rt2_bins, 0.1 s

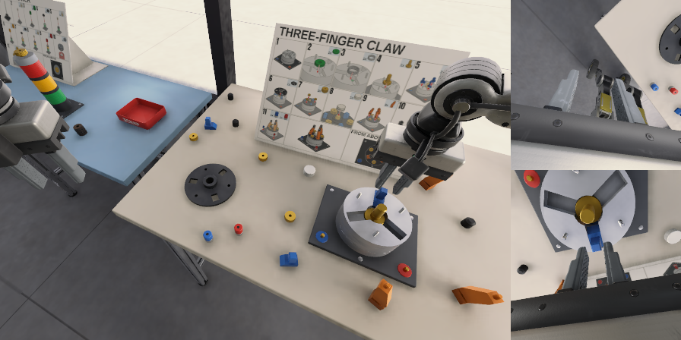R 374 -261 116, 1 0 -100, 42 91 0, 22. L 335 313 193, 0 0 -100, 21 -98 0, 47. Base. Head 0 52. Camera 115 0 488, 62 0 -78, 0 -100 0

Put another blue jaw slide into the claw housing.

0 128 128 135 128 128 128 204 128 128 128 128 128 128 146 128 128 128 128 128
